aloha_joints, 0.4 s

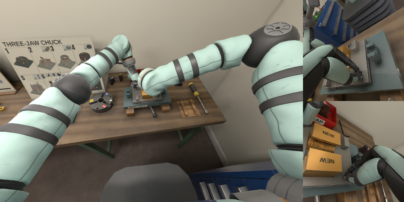R joints 109 41 -98 112 102 -108 165, 488 -79 90, 0 -1 -100, 83 -55 1, 0, tips 14 30 105, 13 48 106, 6 38 53. L joints 91 16 -53 31 156 -139 -59, 553 38 90, -1 0 -100, 85 52 0, 0, tips 12 -30 105, 13 -48 105, 6 -37 53. Torso joints 218. Base. Camera 158 -8 491, 59 -7 -80, -9 -100 2
[1.580, 0.275, -0.932, 0.538, 2.720, -2.428, -1.023, 0.00, 0.012, -0.030, 0.105, 0.013, -0.048, 0.105, 0.006, -0.037, 0.053, 1.906, 0.714, -1.717, 1.961, 1.775, -1.888, 2.885, 0.00, 0.014, 0.030, 0.105, 0.013, 0.048, 0.106, 0.006, 0.038, 0.053, 0.218, 0.000, 0.000, 0.000]

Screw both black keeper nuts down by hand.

[1.462, 0.440, -0.895, 0.883, 2.542, -2.070, -0.822, 0.04, 0.012, -0.028, 0.105, 0.013, -0.051, 0.105, 0.006, -0.037, 0.053, 1.795, 0.833, -1.621, 2.066, 1.526, -1.744, 2.505, 0.05, 0.014, 0.027, 0.105, 0.013, 0.050, 0.106, 0.006, 0.038, 0.053, 0.218, 0.000, 0.000, 0.000]
